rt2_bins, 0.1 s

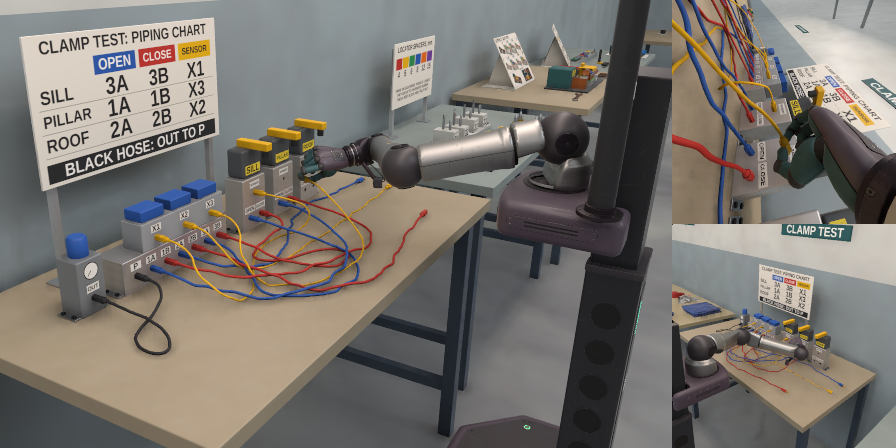R 721 20 103, 77 27 -57, 3 89 46, 3, tips 18 35 107, 18 59 108, 6 45 62, -10 43 56, -22 42 51. Base. Camera -214 1517 671, 45 -82 -37, -87 -49 2

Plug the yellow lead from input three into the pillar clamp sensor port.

0 130 128 126 128 130 129 255 129 129 127 129 127 127 128 128 129 128 128 128 128 128 128 128 128 128
